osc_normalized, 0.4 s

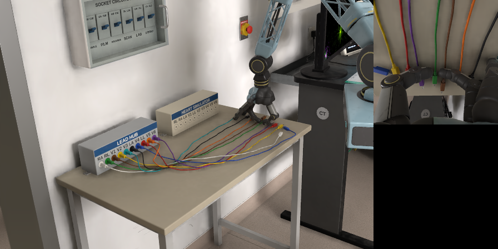R 491 -403 4, 0 -8 -100, 90 -44 3, 12, tips 0 -19 158, 30 119 162, 0 16 160, -30 117 163. Base. Camera 259 1490 799, 27 -88 -38, -96 -27 -6

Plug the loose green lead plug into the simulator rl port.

[-0.022, -0.045, -0.005, 0.000, 0.000, 0.000, 0.72, 0.000, -0.007, 0.001, 0.000, 0.030, -0.028, 0.000, 0.007, 0.003, 0.000, 0.001, -0.003, 0.000, 0.000, 0.000]
